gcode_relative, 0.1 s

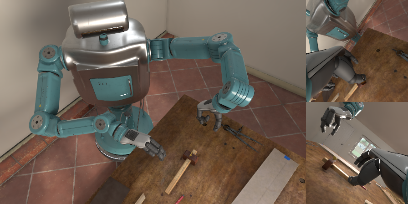R 596 165 952, 38 57 -73, 52 52 68, 46, tips 15 16 124, 21 77 126, 4 77 125. L 529 365 1007, 26 9 -96, 77 58 27, 28, tips 15 -17 124, 15 -77 125, 6 -43 74. Camera 953 106 1685, -63 8 -77, 13 99 0

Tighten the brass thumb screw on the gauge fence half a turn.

T1 G91 G1 X-1.9 Y-3.7 Z1.0 A0.0 B0.0 C0.0 S45.4
T2 G91 G1 X-0.3 Y1.2 Z0.2 A0.4 B-0.4 C0.0 S27.9
